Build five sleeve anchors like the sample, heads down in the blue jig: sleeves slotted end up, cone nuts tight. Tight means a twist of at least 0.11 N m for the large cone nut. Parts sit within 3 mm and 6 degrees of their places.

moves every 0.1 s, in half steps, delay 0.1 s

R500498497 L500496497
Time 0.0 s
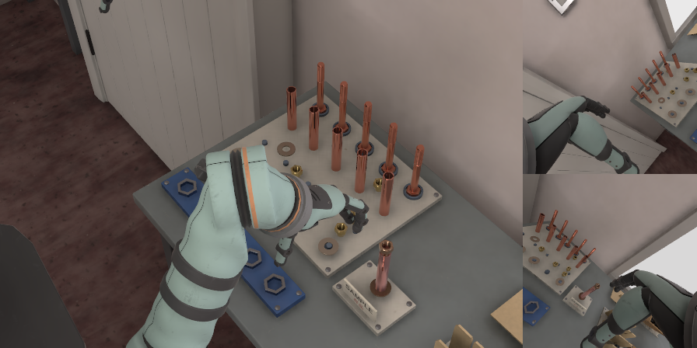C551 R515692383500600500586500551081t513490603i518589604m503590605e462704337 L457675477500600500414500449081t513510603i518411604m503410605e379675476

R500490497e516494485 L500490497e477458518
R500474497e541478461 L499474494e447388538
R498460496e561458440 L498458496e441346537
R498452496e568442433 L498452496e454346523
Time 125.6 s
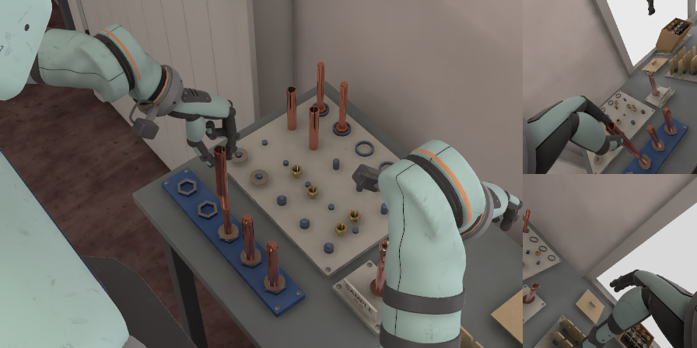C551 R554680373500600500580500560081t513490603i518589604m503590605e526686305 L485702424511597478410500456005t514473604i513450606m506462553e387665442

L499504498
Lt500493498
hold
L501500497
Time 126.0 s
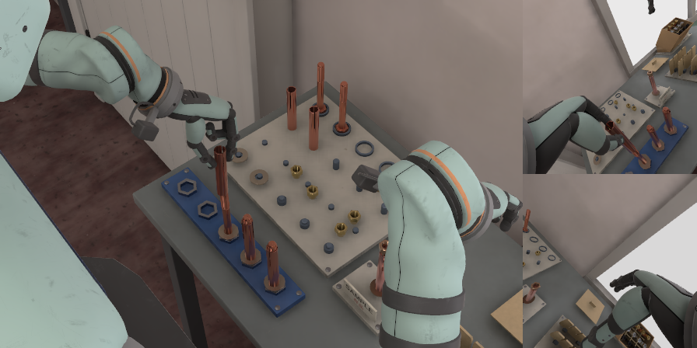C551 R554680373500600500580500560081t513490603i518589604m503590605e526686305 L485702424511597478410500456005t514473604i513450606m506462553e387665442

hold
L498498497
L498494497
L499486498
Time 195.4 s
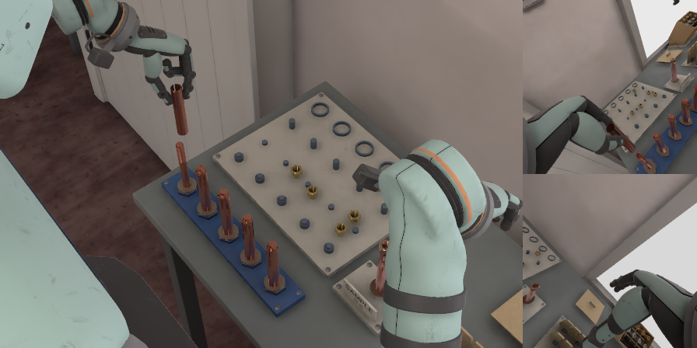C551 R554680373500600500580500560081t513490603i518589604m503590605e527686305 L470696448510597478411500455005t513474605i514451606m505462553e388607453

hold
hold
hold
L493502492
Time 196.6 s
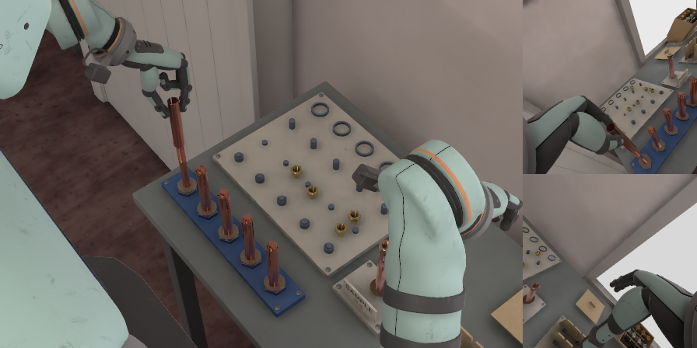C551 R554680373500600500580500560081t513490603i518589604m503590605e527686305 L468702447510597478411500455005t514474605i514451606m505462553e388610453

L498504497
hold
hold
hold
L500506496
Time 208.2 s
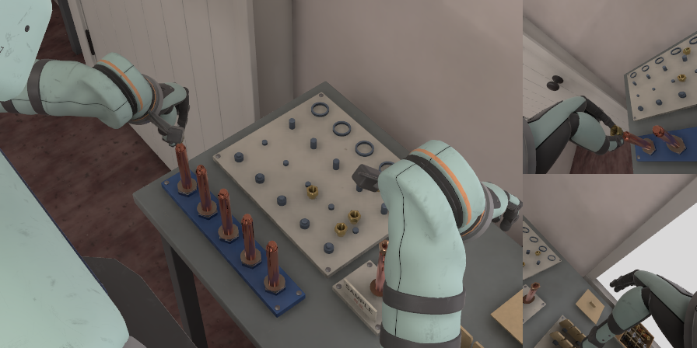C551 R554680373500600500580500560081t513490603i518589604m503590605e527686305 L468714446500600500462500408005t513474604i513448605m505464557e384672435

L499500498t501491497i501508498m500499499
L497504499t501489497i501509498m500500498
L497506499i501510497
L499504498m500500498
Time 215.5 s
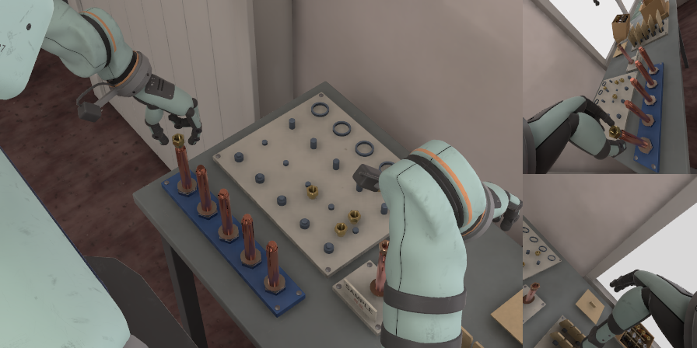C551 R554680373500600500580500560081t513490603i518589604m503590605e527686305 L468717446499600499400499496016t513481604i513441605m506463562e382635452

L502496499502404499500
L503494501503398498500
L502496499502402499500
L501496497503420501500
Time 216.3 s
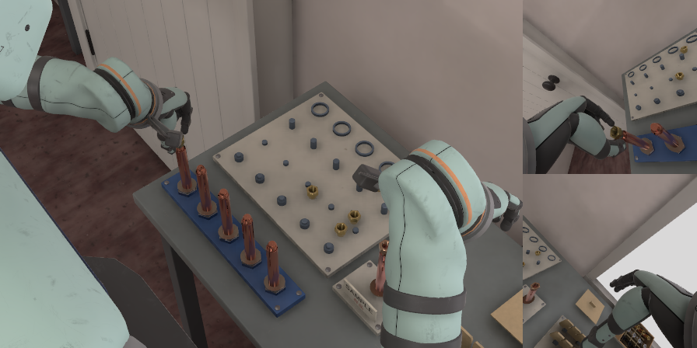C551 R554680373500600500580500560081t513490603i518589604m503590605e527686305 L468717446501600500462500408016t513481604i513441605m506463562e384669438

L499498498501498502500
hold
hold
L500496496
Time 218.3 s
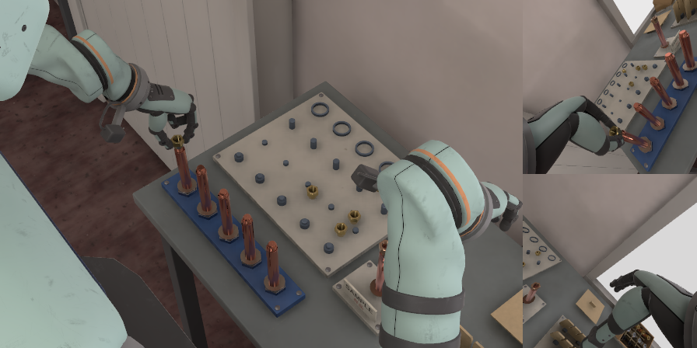C551 R554680373500600500580500560081t513490603i518589604m503590605e527686305 L468717445499600500405499470005t513474604i513449606m506463557e379646447

L498496501499574498500e549422534
L498496501499562498500i502511496m500500498
L499496503500558500500
L500498500501570502500
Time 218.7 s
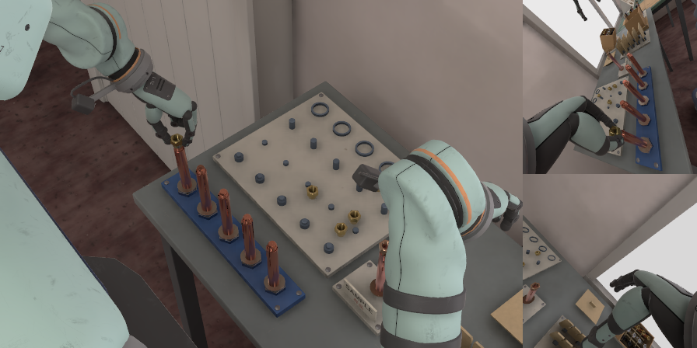C551 R554680373500600500580500560081t513490603i518589604m503590605e527686305 L467717446500600501403499524005t513474604i513449606m506463555e387629454

L500496496500592500500m500500498e532534507
L502496495497604499500
L503496496497608499500
L503496496500608500500
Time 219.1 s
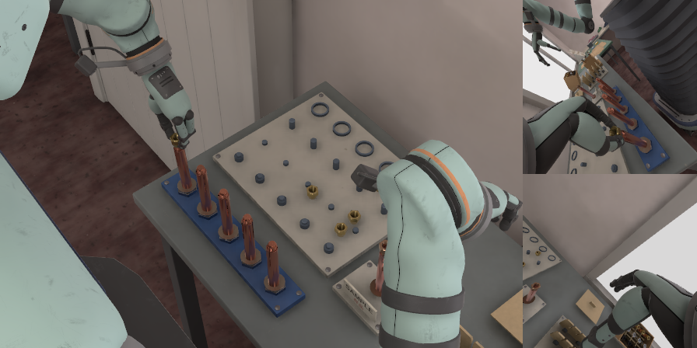C551 R554680373500600500580500560081t513490603i518589604m503590605e527686305 L467717446500600500440500580005t513474604i513450605m506463553e394634456

L503496496500610500500e581526510
L501498497501610502500
L499498498503610501500
L498498497503610501500
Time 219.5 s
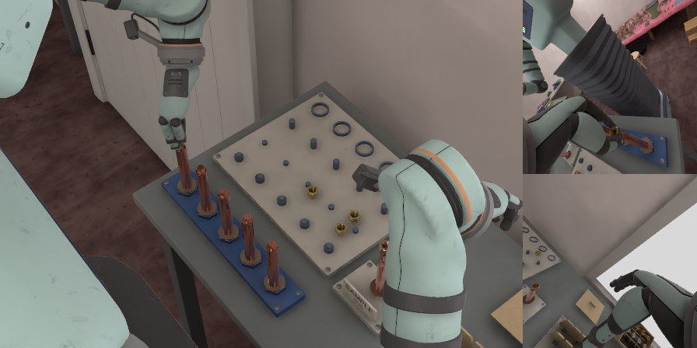C551 R554680373500600500580500560081t513490603i518589604m503590605e527686305 L468717446501600499518501598005t513474604i513450605m506463553e409640458

L499498498504610503500
L499498498504610503500
L499498498503608501500
L499498498503608501500
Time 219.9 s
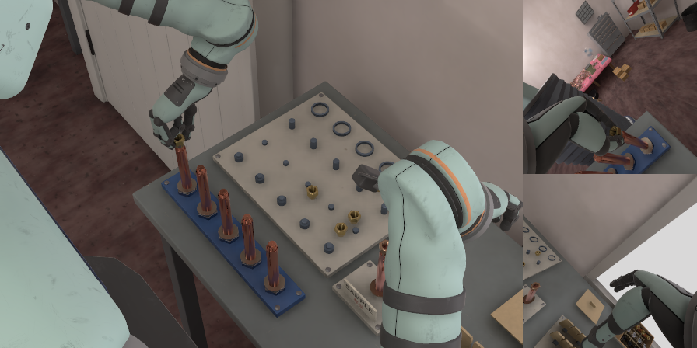C551 R554680373500600500580500560081t513490603i518589604m503590605e527686305 L468717446501600499585500553005t513474604i513450605m506463553e423643457

L502498499503610501500
L502498499503610501500
L499498498502608499500
L499498498500606500500
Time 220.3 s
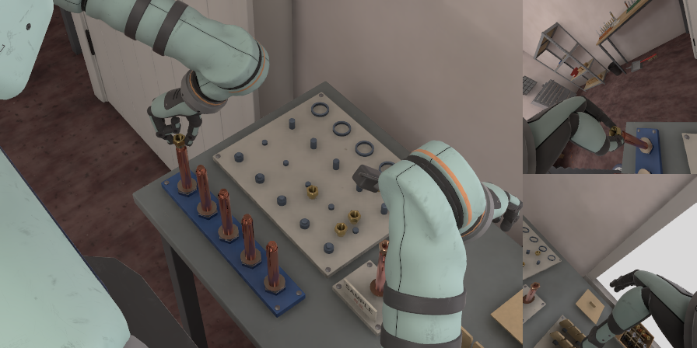C551 R554680373500600500580500560081t513490603i518589604m503590605e527686305 L468717446500600500596500473005t513474604i513450605m506463553e427644456

L499498498500606500500
L498498497502578499500
L498496497502534499500
hold
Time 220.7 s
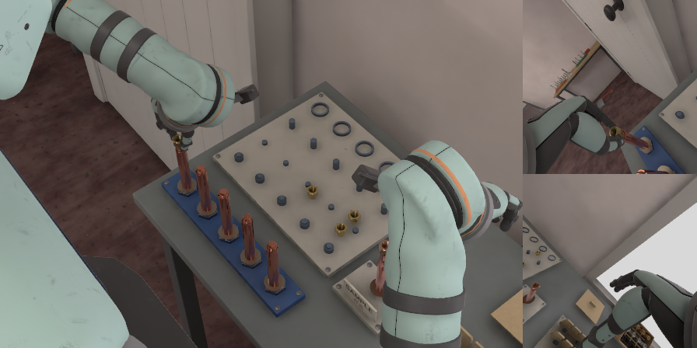C551 R554680373500600500580500560081t513490603i518589604m503590605e527686305 L468717446500600500560500420005t513474604i513450605m506463553e419649455

hold
hold
Lt499491497m500499500
L499498498500498500500t500495499i501505499
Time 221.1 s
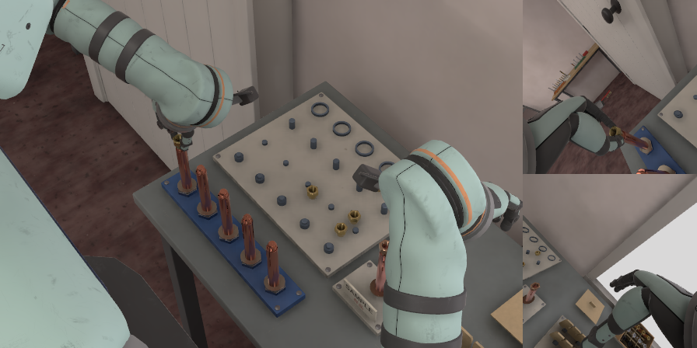C551 R554680373500600500580500560081t513490603i518589604m503590605e527686305 L468717446500600500560500420005t513474604i513450605m506463553e419649455

L499498498500494500500t501500500i500499500m500501500
L499496498500486500500t501501500m500501500
L499498498500474500500t500502500i499498500
L501498497500452500500t500502500i500498500
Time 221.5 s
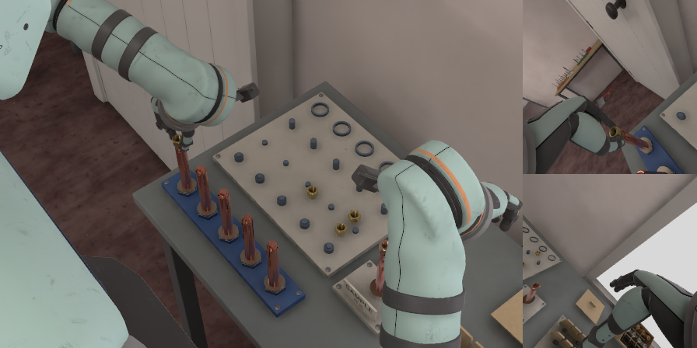C551 R554680373500600500580500560081t513490603i518589604m503590605e527686305 L468717446500600500566500425007t513476604i513448606m506463553e420649455

L499496498500430500500t500503500i500497500
L499496498500414500500t500505500i500494500m500499503
L498496497500404500500t500503500m500500505
L499496498500400500500m499500507
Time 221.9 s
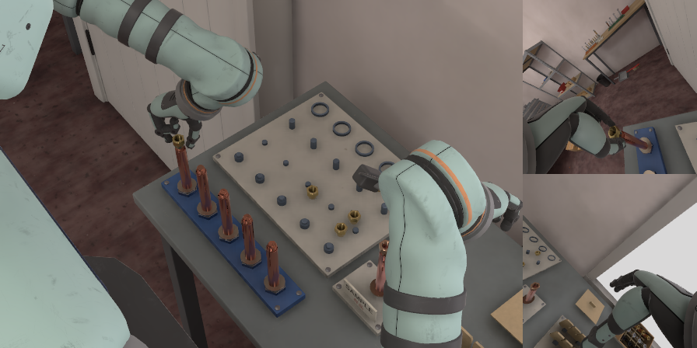C551 R554680373500600500580500560081t513490603i518589604m503590605e527686305 L468718446500600500596500472013t513479604i513443606m506463554e426645456

L499496498500398500500m499501506
L499496498500400500500m500500505
L499496498500400500500m500500502
L499496498500400500500m500500502
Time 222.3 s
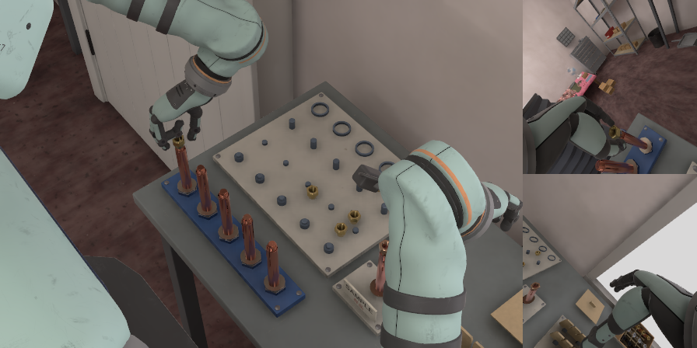C551 R554680373500600500580500560081t513490603i518589604m503590605e527686305 L468717446500600501588500547015t513480604i513441606m505464561e426642457

L499496498499400498500m500500501
L497498499499400498500
L496498497499400498500
L498496497499400498500
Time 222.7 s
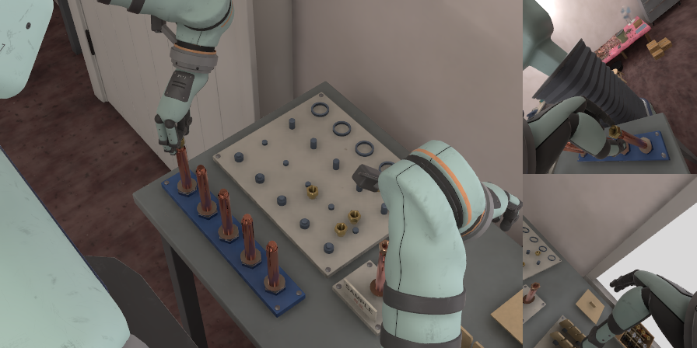C551 R554680373500600500580500560081t513490603i518589604m503590605e527686305 L468717446500600500530500595015t513480604i513441606m505464562e416641458

L498496497500400500500
L498498497500400500500
L498498497501400497500
L498496497501400497500e437466490
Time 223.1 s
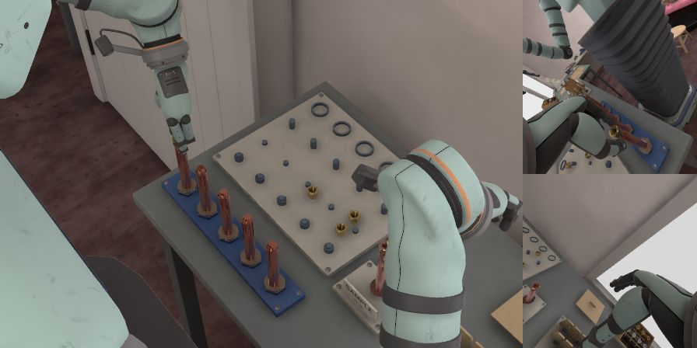C551 R554680373500600500580500560081t513490603i518589604m503590605e527686305 L468717446499600500455500589015t513480604i513441606m505464562e401638457

L498496497502402499500
L498498497502420499500
L497498495501440497500
L500496496502448499500
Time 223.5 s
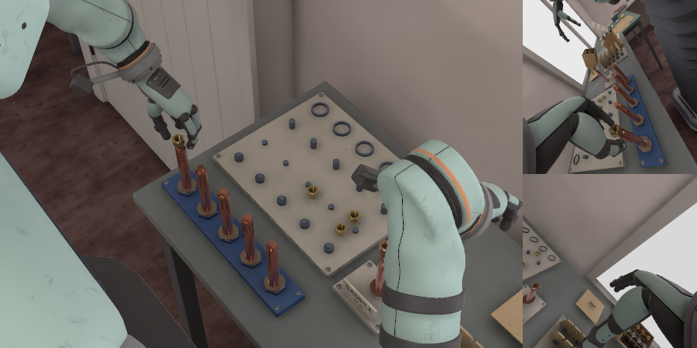C551 R554680373500600500580500560081t513490603i518589604m503590605e527686305 L468718447499600500409499542015t513480604i513441606m505464562e390631455

L501496493500448500500
L501496490499446498500e466530485
L499496494500442500500e451558475
L497496499502436499500
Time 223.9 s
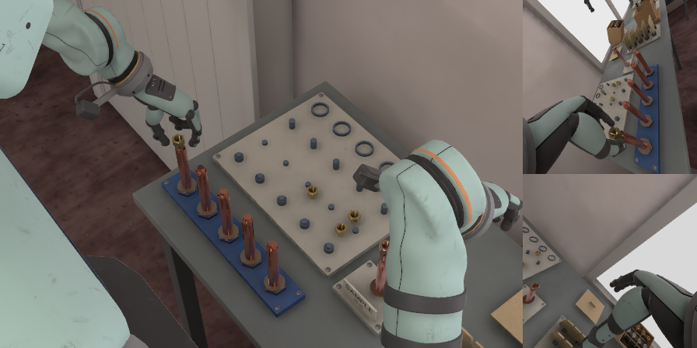C551 R554680373500600500580500560081t513490603i518589604m503590605e527686305 L468718446499600499400499503015t513480604i513441606m505464562e386630454

L498498501502422499500
L501498502502406499500
L503496501502398499500
L502496499502398499500
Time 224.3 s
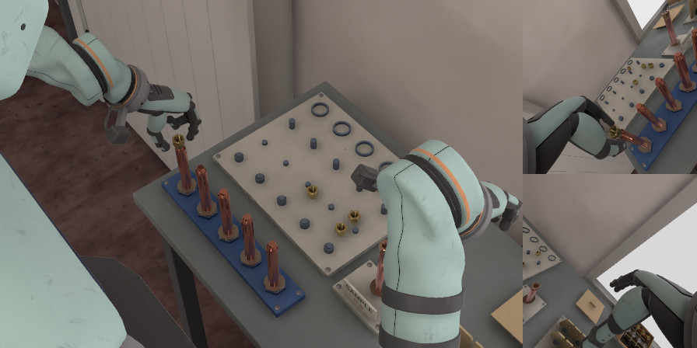C551 R554680373500600500580500560081t513490603i518589604m503590605e527686305 L468717446500600499417499444015t513480604i513441606m505464562e379646448

L501496497503414501500e534594470
L500496496503436501500
L500498496501458502500
L498498497501476502500
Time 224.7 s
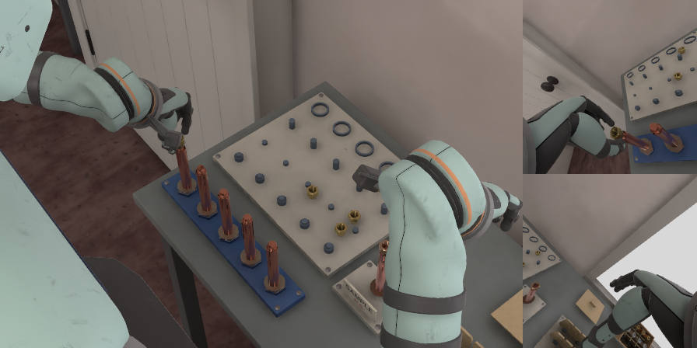C551 R554680373500600500580500560081t513490603i518589604m503590605e527686305 L468717446501600500462500408015t513480604i513441606m505464562e384665441

hold
L500498496501498502500
hold
hold
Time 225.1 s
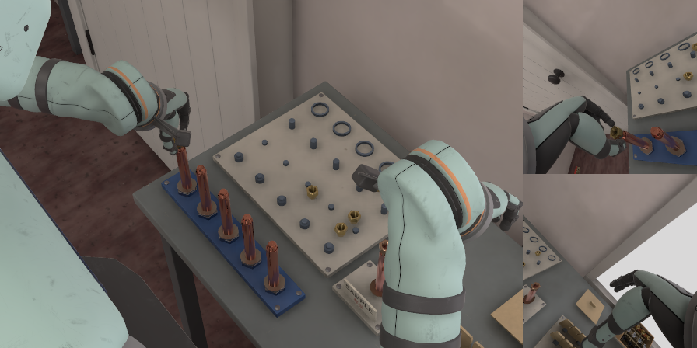C551 R554680373500600500580500560081t513490603i518589604m503590605e527686305 L468717446500600500468500405015t513480604i513441606m505464562e387669439

L499498498500502500500t500499500i500503499
Lt500496500i500507499
L498498497500504500500i500506500
Lt500496500
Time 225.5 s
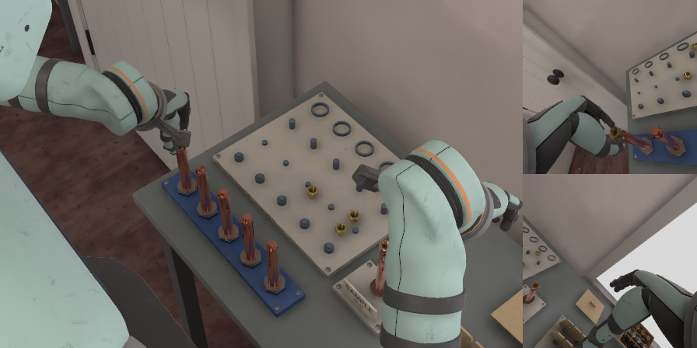C551 R554680373500600500580500560081t513490603i518589604m503590605e527686305 L468717446500600500467500405012t513478604i513445605m505464562e386669439

L501498497500502500500t499496500i500504500
L501498497500504500500i500506500
L501496497500510500500t500496500
L499496498500518500500t500498499i500503499
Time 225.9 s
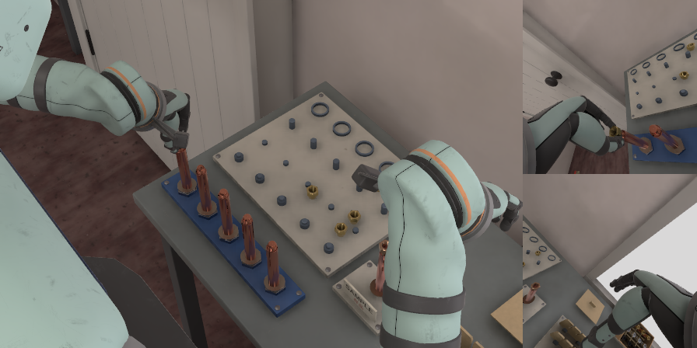C551 R554680373500600500580500560081t513490603i518589604m503590605e527686305 L468717446500600500464500407007t513475605i513448606m505464562e386668439

L499496498500536500500t501494498i501506497m500500498
L499498498500558500500t501490497i502510496m500500497e474430528
L499498498500582500500
L498498497500600500500t500490497i502510497m500500497
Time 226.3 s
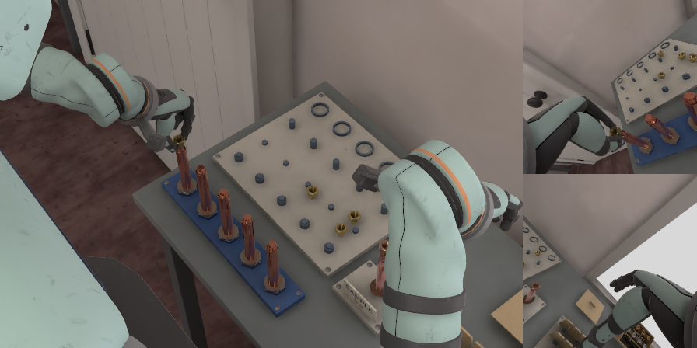C551 R554680373500600500580500560081t513490603i518589604m503590605e527686305 L468718446500600500435500424005t514474604i513449605m505463560e382659443

L498498497498606501500m500500497
L498496497497604499500
L500496500499586498500m500500497
L500496500499564498500e545438527
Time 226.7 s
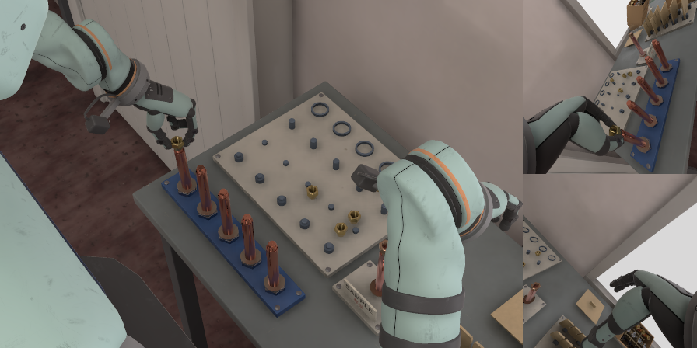C551 R554680373500600500580500560081t513490603i518589604m503590605e527686305 L467718446499600500400499491005t514474604i514449605m506463557e381638451

L500496500499554498500
L498496501500550500500m500500498
L498496501501562502500e516514505
L501496497500584500500
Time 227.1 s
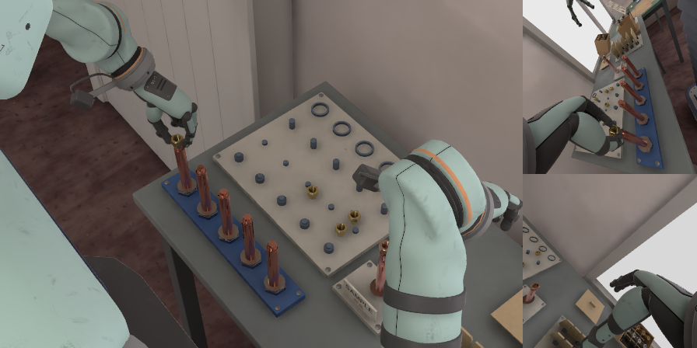C551 R554680373500600500580500560081t513490603i518589604m503590605e527686305 L467718447499600501405499532005t514474604i514449605m506463555e390627455

L501496493497598499500m500499498
L502496495497604499500
L503496496500608500500
L503496496500610500500
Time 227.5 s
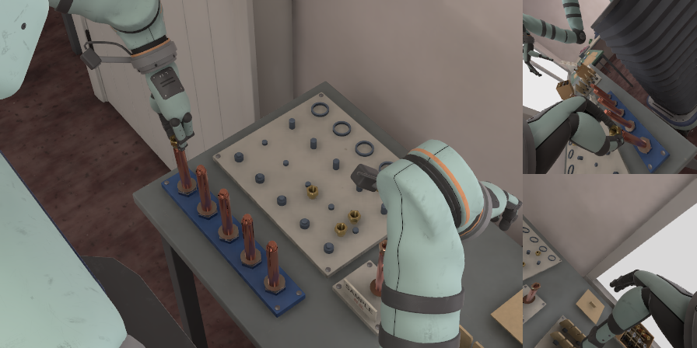C551 R554680373500600500580500560081t513490603i518589604m503590605e527686305 L467718446500600500452500588005t514474604i514449605m506462553e396636456

L501496497501610502500e586518509
L500496496501610502500
L500496496503610501500
L499498498503610501500
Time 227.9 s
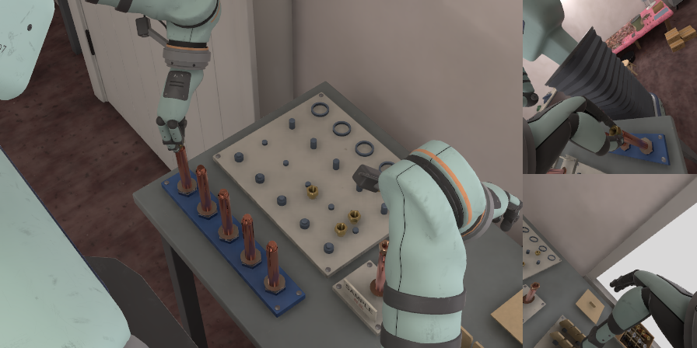C551 R554680373500600500580500560081t513490603i518589604m503590605e527686305 L468718446501600499533501595005t514474604i514449605m506462553e412642458

L499498498503610501500
L499496498503610501500
L501496497503610501500e544496496
L501498497503610501500
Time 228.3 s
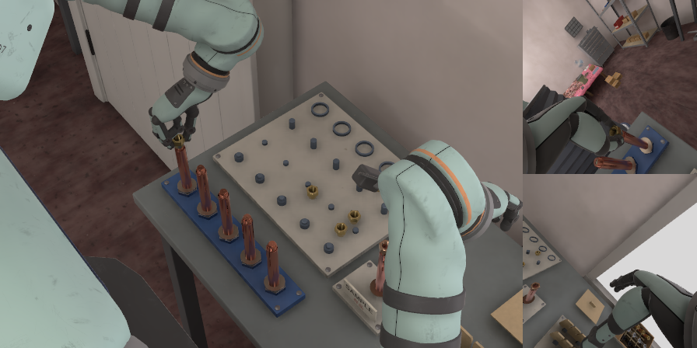C551 R554680373500600500580500560081t513490603i518589604m503590605e527686305 L468718446500600499592500540005t514474604i514449605m506462553e424643457

L499498498503608501500
L499498498502608499500
L499498498502608499500
L499498498502608499500
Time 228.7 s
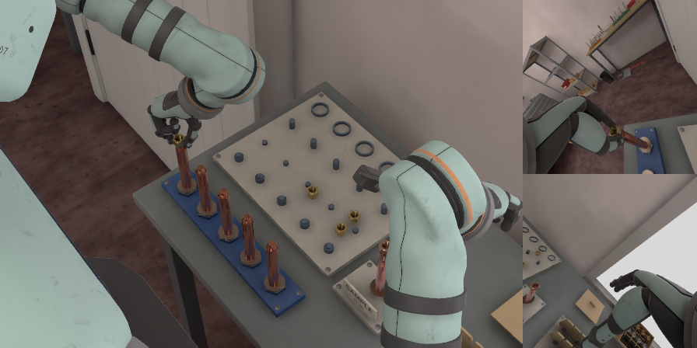C551 R554680373500600500580500560081t513490603i518589604m503590605e526687305 L468718446500600499591500458005t514474604i514449605m506462553e427644456

L499496498502586499500
L498496497502544499500
hold
hold
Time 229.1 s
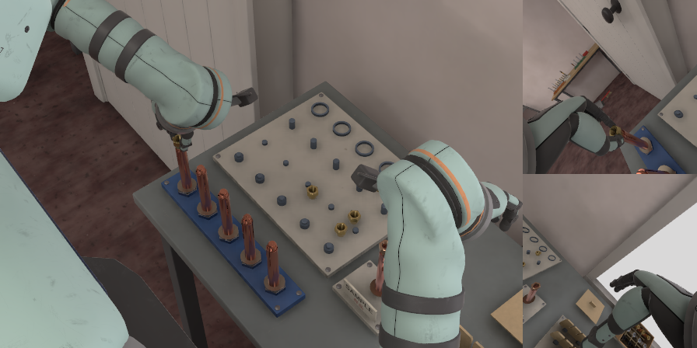C551 R554680373500600500580500560081t513490603i518589604m503590605e527687305 L468718446500600500559500419005t514474604i514449605m506462553e420648456

hold
hold
L499498498500498500500t500495499i500506498
L499498498500494500500t500499500i500501500
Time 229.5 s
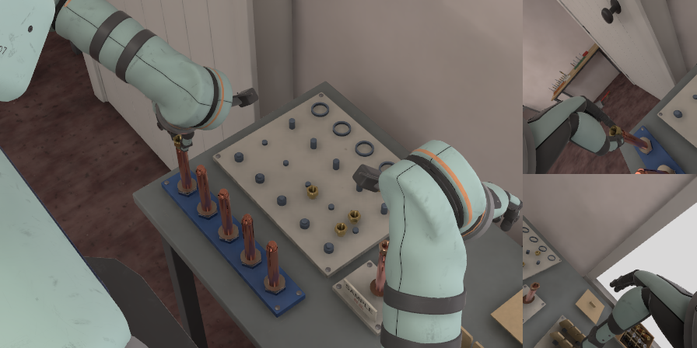C551 R554680373500600500580500560081t513490603i518589604m503590605e527687305 L468718446500600500559500420005t514474604i514449605m506462553e420648456

L499496498500486500500t500501500i500499500
L499496498500474500500t500501500i500498500
L501498497500452500500t500502500i500498500
L501498497500430500500t500503500i500497500
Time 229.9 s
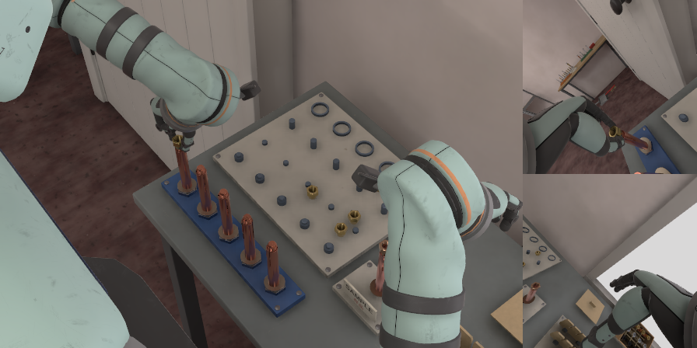C551 R554680373500600500580500560081t513490603i518589604m503590605e527687305 L468718446500600500571500430008t513476604i513447606m506462553e422647456

L499496498500412500500t500505500i500494500m500501503
L499496498500402500500m500501506
L499496498498400501500m500501507
L499496498500400500500m500500506
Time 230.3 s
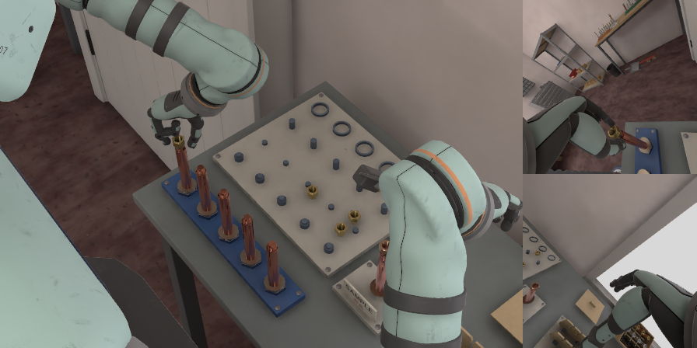C551 R554680373500600500580500560081t513490603i518589604m503590605e527687305 L468718446500600500600500491015t513480604i513442606m506463557e428643456

L497496499500400500500m500500504
L499496498499400498500
L499496498499400498500
L498496497500400500500m500500501
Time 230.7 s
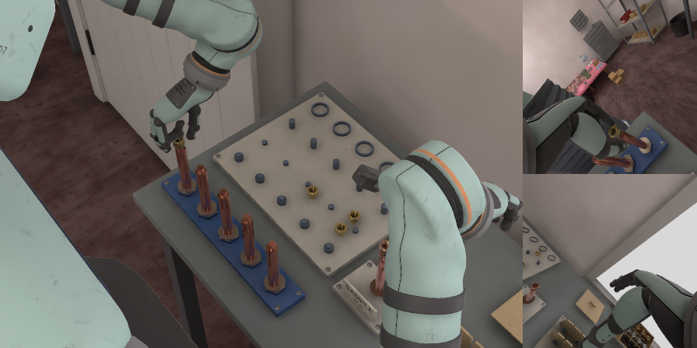C551 R554680373500600500580500560081t513490603i518589604m503590605e526687305 L468718446500600500578500563016t513480604i513441606m506464561e425641457

L496496497500400500500
L497496499499398498500
L499498498499398498500
L498498497500400500500
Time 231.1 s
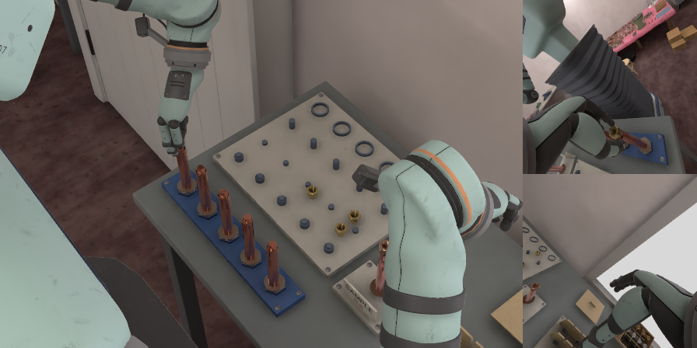C551 R554680373500600500580500560081t513490603i518589604m503590605e526687305 L468718446500600500511500599016t513481604i513441606m506464562e413640458

L498496497502400499500
L498496497501400497500
L498498497501400497500
L498498497502404499500e454460491
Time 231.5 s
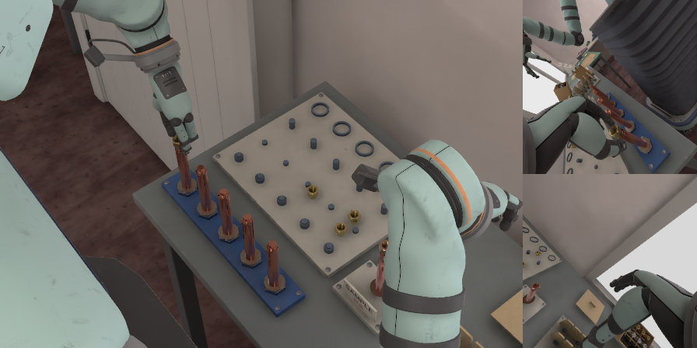C551 R554680373500600500580500560081t513490603i518589604m503590605e527687305 L468718446499600500438500579016t513481604i513441606m506464562e397636457

L497498495502422499500
L499496494501442497500
L500496496501450497500
L500496496500450500500
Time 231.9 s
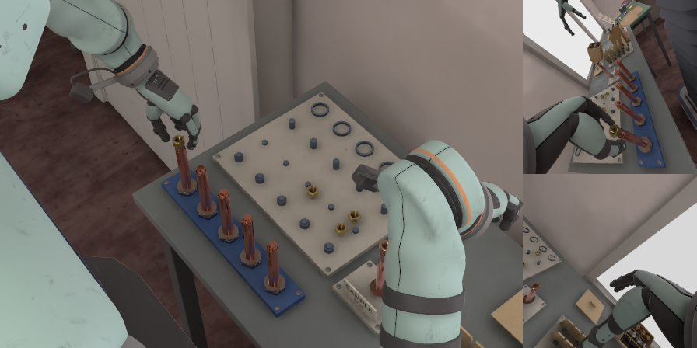C551 R554680373500600500580500560081t513490603i518589604m503590605e527686305 L467718447499600501406499534016t513481604i513441606m506464562e390629455

L500498491498448501500e470526487
L499496494500442500500e450556475
L499496498502438499500
L500496500502426499500
